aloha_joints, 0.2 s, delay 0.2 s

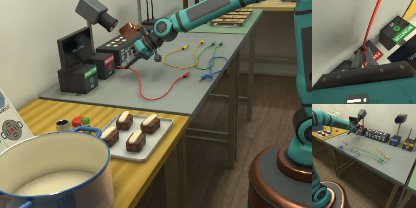R joints -35 3 110 32 18 -1, 674 469 914, 54 57 -62, -32 82 48, 12. Camera -571 1464 1439, 67 -62 -41, -70 -71 -6
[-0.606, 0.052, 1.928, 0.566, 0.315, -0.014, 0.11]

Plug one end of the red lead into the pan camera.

[-0.587, 0.064, 1.921, 0.739, 0.348, -0.207, 0.00]
